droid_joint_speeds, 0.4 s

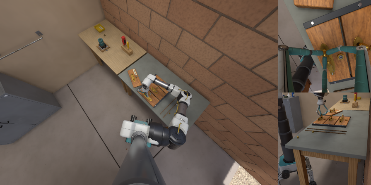R joints 65 22 -86 92 -113 86 -26, 443 25 30, -1 0 -100, 11 -99 0, 11, tips 0 -11 166, 11 6 166, -11 6 167. Torso joints 466. Base. Camera 34 7 1125, 35 8 -93, 21 -98 0

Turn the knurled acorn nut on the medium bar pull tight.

[-0.20, -0.02, 0.27, 0.02, -0.19, 0.19, 2.11, 1.00, 0.000, 0.000, 0.000, 0.000, 0.000, 0.000, 0.000, 0.000, 0.000, 0.000, 0.000, 0.000, 0.000]
